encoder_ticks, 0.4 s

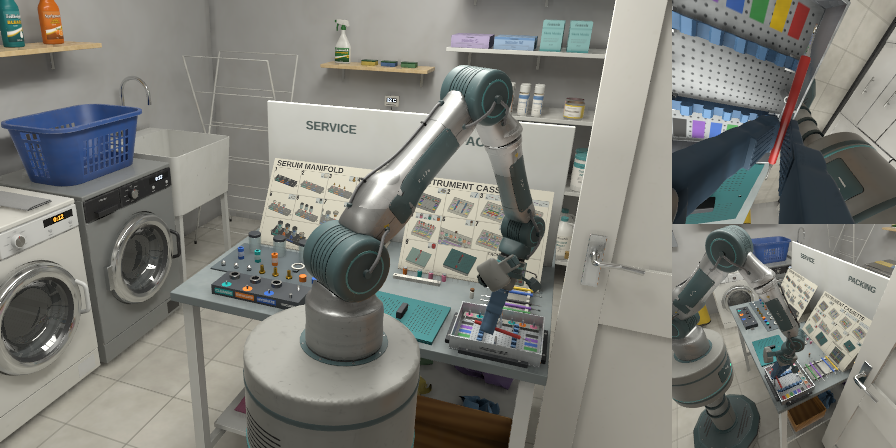R joints 7 41 113 -4 48 -125, 429 -60 67, -38 -1 -92, -78 -53 33, 7. Torso joints 267. Base. Camera -596 -723 786, 59 71 -37, 77 -63 2
2122,2512,3334,1998,2599,627,7,267,0,0,2048

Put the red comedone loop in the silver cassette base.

2125,2555,3322,1997,2575,633,5,267,0,0,2048
